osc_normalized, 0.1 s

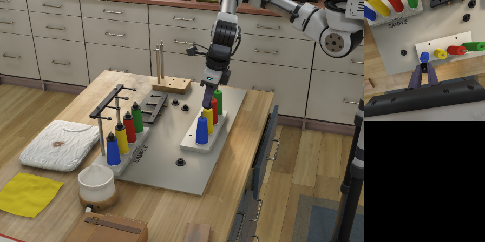R 588 281 181, 21 -1 -98, 2 -100 1, 15. Base. Camera 234 1516 897, 28 -80 -52, -95 -33 -1

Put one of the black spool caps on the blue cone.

[0.011, -0.001, -0.003, 0.000, 0.000, 0.000, 0.82, 0.000, 0.000, 0.000]
